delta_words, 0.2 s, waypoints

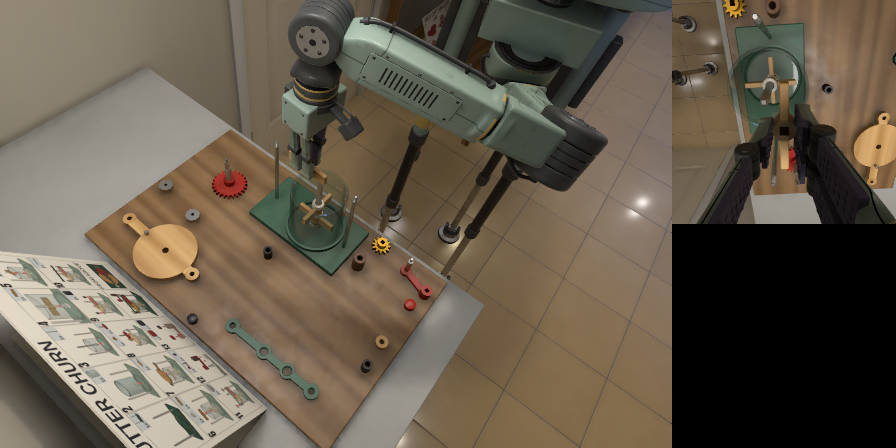R 17 570 495, -1 100 -1, -67 -1 -75, 18. Base. Camera 807, 9 84 54, 99 -11 0

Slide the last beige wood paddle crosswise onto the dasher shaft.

R right 4 up 1 away 4 ccw 3 close 8
